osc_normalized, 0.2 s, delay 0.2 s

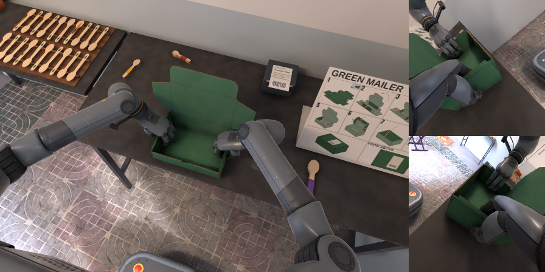R 591 -135 811, 0 -1 -100, -1 100 -1, 3, tips 17 38 121, 24 57 124, 6 58 123, -14 58 120. L 578 104 805, 1 -1 -100, 1 100 -1, 3, tips 16 -41 122, 25 -61 123, 6 -61 123, -14 -61 120. Base. Camera 210 -183 1659, 45 15 -88, 32 -95 0

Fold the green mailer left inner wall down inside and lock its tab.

[0.000, 0.000, -0.007, 0.000, 0.000, 0.000, 1.00, 0.000, 0.000, 0.000, 0.000, 0.000, 0.000, 0.000, 0.000, 0.000, 0.000, 0.000, 0.000, 0.002, -0.004, -0.007, 0.185, 0.006, 0.010, 1.00, 0.000, 0.000, 0.000, 0.000, 0.000, 0.000, 0.000, 0.000, 0.000, 0.000, 0.000, 0.000, 0.000, 0.000, 0.000]
